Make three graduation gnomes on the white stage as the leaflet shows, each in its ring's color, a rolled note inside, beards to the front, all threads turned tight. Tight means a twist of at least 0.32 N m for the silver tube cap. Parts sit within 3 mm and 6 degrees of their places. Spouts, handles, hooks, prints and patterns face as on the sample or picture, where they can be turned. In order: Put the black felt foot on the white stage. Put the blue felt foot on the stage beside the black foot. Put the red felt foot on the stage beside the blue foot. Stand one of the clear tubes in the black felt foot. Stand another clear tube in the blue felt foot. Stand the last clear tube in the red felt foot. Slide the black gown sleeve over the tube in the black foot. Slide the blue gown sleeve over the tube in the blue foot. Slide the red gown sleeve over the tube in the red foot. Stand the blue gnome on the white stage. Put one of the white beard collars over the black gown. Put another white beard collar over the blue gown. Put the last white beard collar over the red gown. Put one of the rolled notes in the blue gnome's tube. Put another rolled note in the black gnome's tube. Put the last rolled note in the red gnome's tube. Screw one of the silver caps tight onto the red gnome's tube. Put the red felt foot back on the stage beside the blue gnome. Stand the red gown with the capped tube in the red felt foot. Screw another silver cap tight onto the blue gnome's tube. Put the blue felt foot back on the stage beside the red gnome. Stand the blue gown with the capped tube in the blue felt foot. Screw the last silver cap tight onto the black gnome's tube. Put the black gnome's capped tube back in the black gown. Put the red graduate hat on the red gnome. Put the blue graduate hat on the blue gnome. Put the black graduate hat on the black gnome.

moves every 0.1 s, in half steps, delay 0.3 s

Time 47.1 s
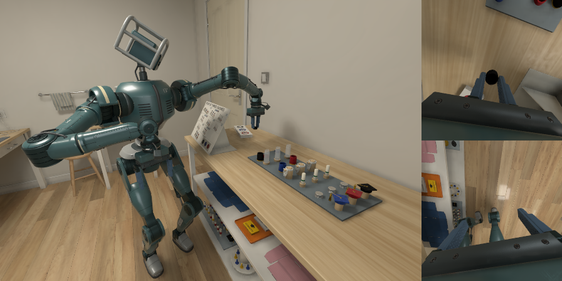C520 R444601405500600499427500432110e374554382 L570594551500600500411500455027e526512498

L482506627494500497500
L482506627495500495500
L482508627495500495500
L482508627495500495500
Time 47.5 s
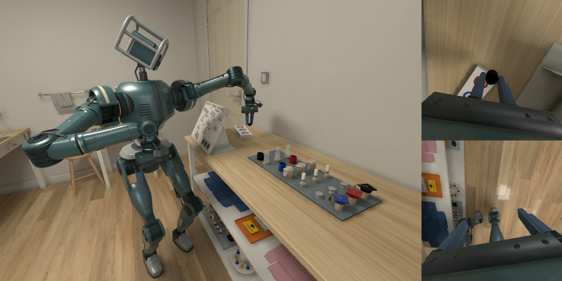C520 R444601405500600499427500432110e374554382 L566596578500600499411499455027e534512518

L480508626492500497500
L480512626493500495500e480532630
L481518621495500495500e468536625
L483532603494500497500
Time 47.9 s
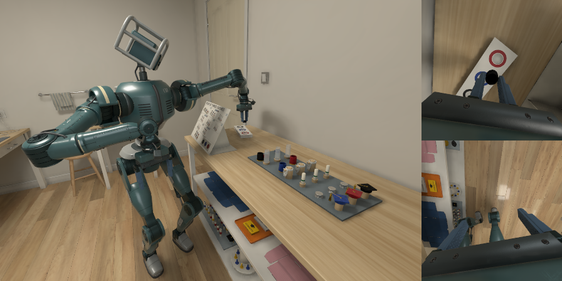C520 R444601405500600499427500432110e374554382 L562597606503600494411500455027e537517543

L489542579494498497500
L494544546
L497538518
L502522502500500498500
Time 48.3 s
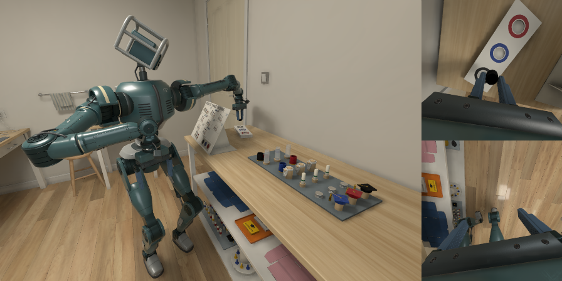C520 R444601405500600499427500432110e374554382 L558601631505599488410499456027e530525570

hold
hold
hold
hold
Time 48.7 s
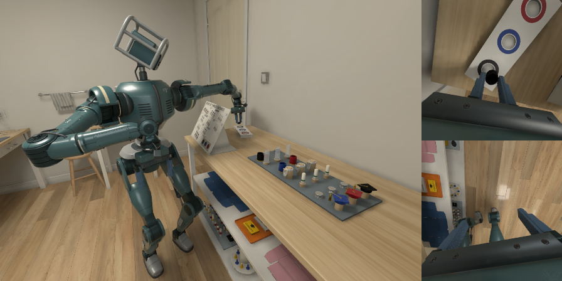C520 R444601405500600499427500432110e374554382 L557609637506599487411499455027e526531579

hold
L508508499
L514516498
L512520498
L508518499
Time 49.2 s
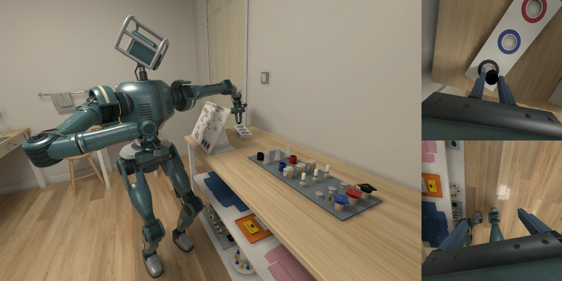C520 R444601405500600499427500432110e374554382 L557609637506599487411500455027e526531579

L504518501
L500516500
L500512500
L500508500
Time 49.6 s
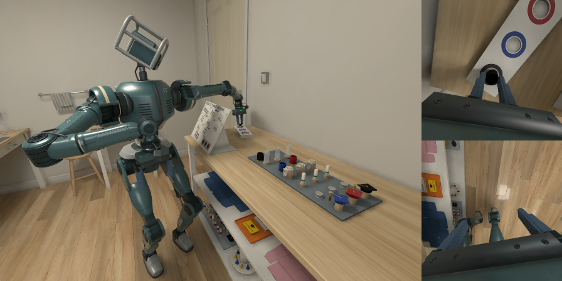C520 R444601405500600499427500432110e374554382 L560613636506599487411500455027e525533581

L498506502
L497504504
L497504504508500503500
L500506500513500506500
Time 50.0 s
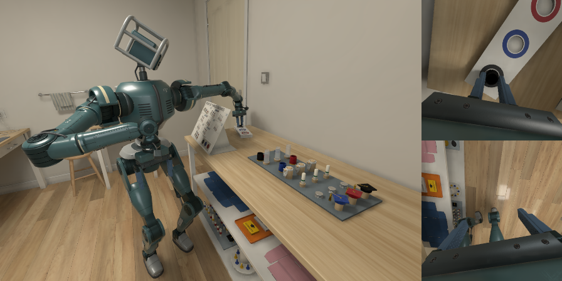C520 R444601405500600499427500432110e374554382 L560616636506599487411500455027e524534582

L502506498517500508500
L502504498517500510500
L500502498511502506500
L500500498506500503518
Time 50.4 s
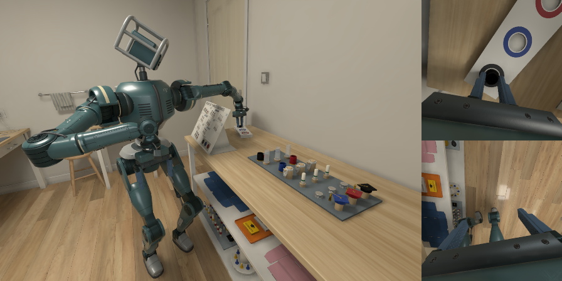C520 R444601405500600499427500432110e374554382 L560617637504600493411500455027e525533580

hold
L500500500500500500500
hold
hold
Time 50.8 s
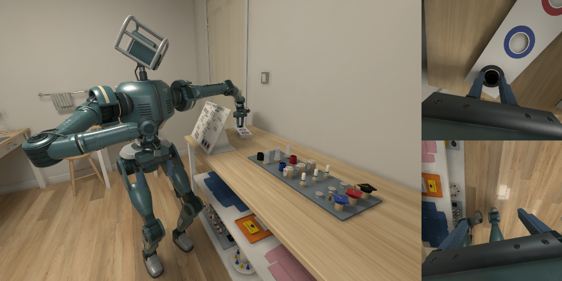C520 R444601405500600499427500432110e374554382 L560617636500600500411500455036e528532576

hold
L501480496
L504458486
L515452454
L523460420
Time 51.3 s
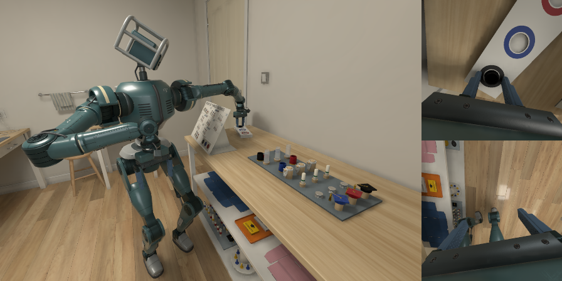C520 R444601405500600499427500432110e374554382 L560617636500600500411500455045e528532576

L531476393
L535490380e524458404
L536500376e515464407
L536502374e509472406
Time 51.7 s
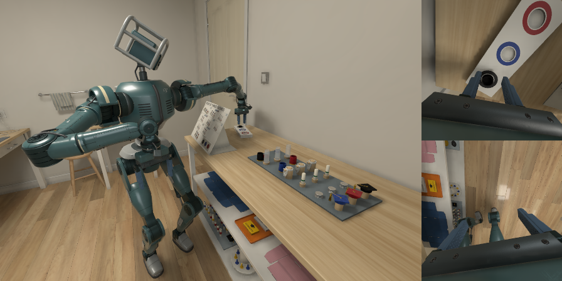C520 R444601405500600499427500432110e374554382 L562608627500600500411500455045e533525565

L534504374e505482406
L536504374e501488409
L536504376e496492415
L536504376
